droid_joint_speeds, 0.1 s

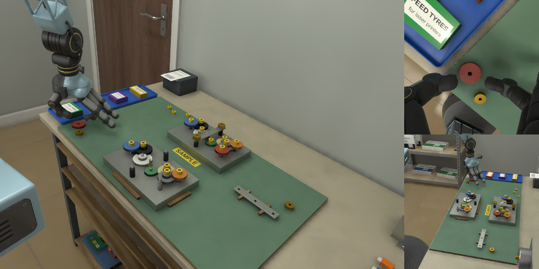R joints -45 50 -9 108 22 17 77, 578 398 43, 9 6 -99, 53 -85 0, 41, tips 0 -34 158, 30 118 163, 0 31 160, -30 125 157. Torso joints 555. Camera 47 -420 596, 72 44 -54, 57 -82 10

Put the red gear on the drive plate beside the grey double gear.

[-0.05, 0.05, -0.05, -0.05, -0.02, 0.07, 0.02, 0.73, 0.000, 0.000, 0.000, 0.000, 0.019, -0.021, 0.000, 0.000, 0.000, 0.000, 0.000, 0.000, 0.000]
